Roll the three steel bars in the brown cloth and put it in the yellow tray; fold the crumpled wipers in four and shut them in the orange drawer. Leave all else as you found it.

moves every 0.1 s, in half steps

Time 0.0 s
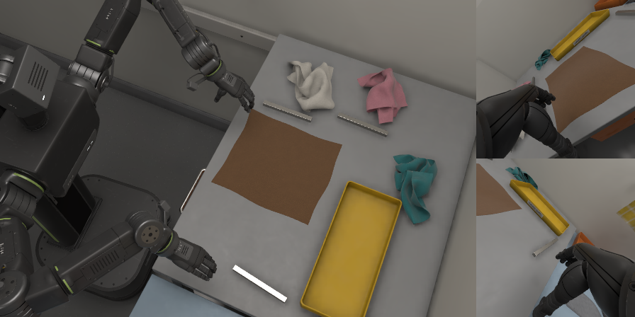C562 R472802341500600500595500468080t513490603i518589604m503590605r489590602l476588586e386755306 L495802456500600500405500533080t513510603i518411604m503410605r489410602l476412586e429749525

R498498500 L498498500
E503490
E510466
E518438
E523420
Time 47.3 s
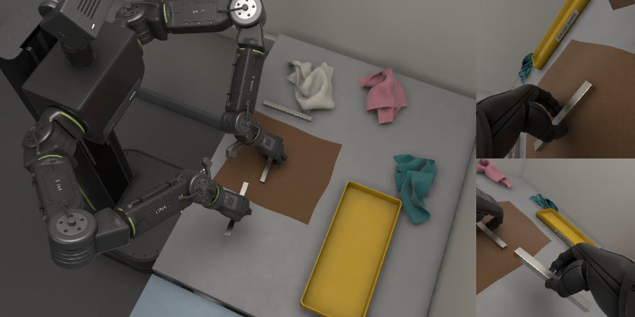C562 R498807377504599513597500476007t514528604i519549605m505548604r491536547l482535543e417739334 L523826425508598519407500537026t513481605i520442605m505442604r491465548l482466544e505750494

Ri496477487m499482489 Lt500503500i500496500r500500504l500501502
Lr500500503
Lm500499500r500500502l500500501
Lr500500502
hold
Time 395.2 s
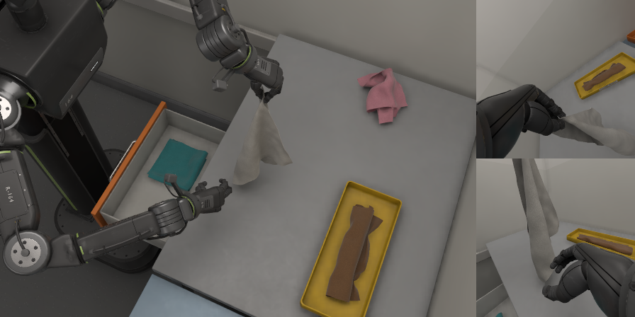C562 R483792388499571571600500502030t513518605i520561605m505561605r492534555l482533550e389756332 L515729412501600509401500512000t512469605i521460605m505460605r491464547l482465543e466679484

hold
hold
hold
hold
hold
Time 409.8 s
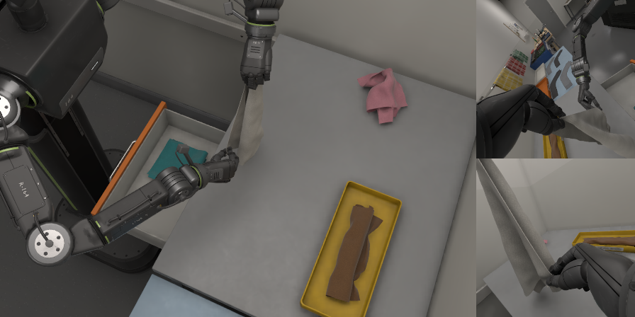C562 R492786408516553583598500481000t513533606i520542605m506542606r491535548l482534544e399756336 L507729421508600498524500597000t512469605i521460605m505460605r491464547l482465543e481702509

Rr500501499l500501499
hold
Rr500501499
hold
hold
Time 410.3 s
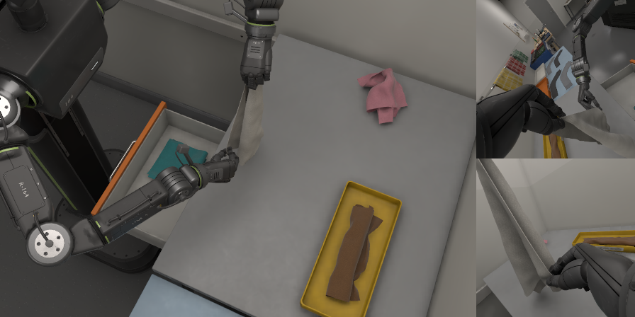C562 R492786408516553583598500481000t513533606i520542605m506542606r491536547l482535543e399756336 L507729421508600498524500597000t512469605i521460605m505460605r491464547l482465543e481702509

hold
hold
hold
hold
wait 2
R495492495492500502500 L497502503500494500500
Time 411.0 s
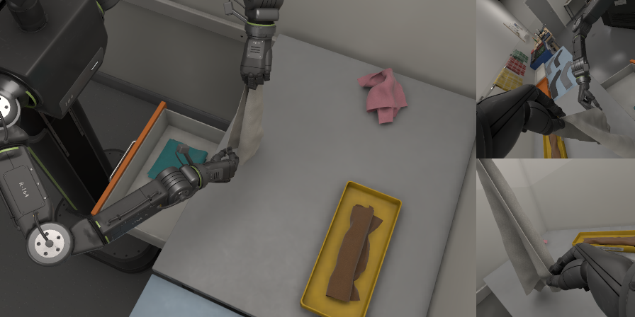C562 R492786408516553583598500481000t513533606i520542605m506542606r491536547l482535543e399756336 L507729421508600498524500597000t512469605i521460605m505460605r491464547l482465543e481702509

R491486490485500504500 L496506507502486499500
R486474479473502507500e503460487 L495512514502476499500
R482466472466502512500 L495518518504468499500
R478460467460502513500 L495520520504462501500
R478458465456502514500 L493520521506458500500
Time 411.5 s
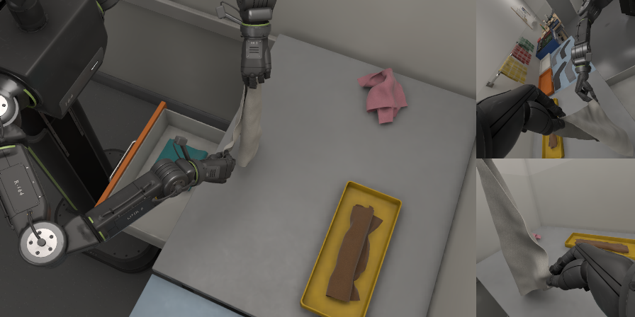C562 R490782403514567573598502480000t513533606i520542605m506542606r491536547l482535543e399750333 L507732423508600501509498600000t512469605i521460605m505460605r491464547l482465543e479701513

R476458465454502515500 L493522521506458500500
R477458463454502515500 L493522521506456498500e485480521
R478456465455502517500 L493524521504458499500e486480516
R478454467455502517500 L493524519504458499500e485478513
R479454469455500517500 L492526517504458501500
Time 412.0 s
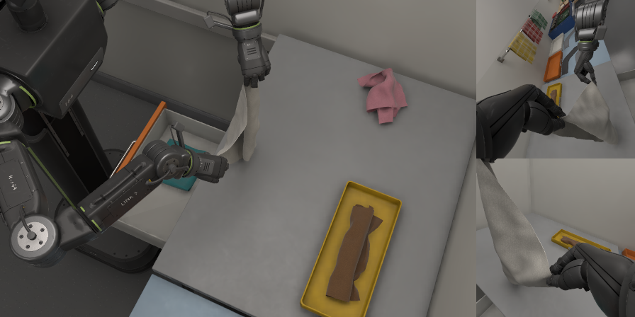C562 R486774395506588547597506476000t513533606i520542605m506542606r491536547l482535543e400738332 L506737428507599507477494597000t512469605i521460605m505460605r491464547l482465543e477698518

R481452468455500517500 L492528517505456503500
R481452470455498517500 L492528515505456503500
R481452470455498517500e525426514 L491528513505456503500
R482450472455498517500e523416516 L491530511505456503500
R484448471455498517500e525406524 L490530509504456501500
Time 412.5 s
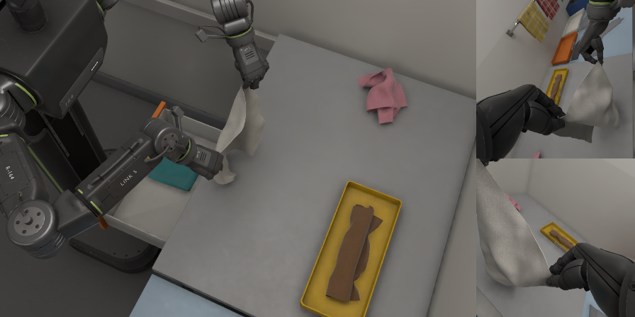C562 R482765388496598519596509475000t513533606i520542605m506542606r491536547l482535543e404726333 L505743430502599512449491586000t512468605i521460605m505460605r491464547l482465543e475695519

R484446471455498519500e522406527 L488532510504456501500
R484448473455498519500e521408531 L488534510505456503500
R484448473455498519500e518406536 L488534510505456503500
R484450473457498516500e514404542 L490532509505458503500
R487456477463498515500e509412541 L490528507502464501500
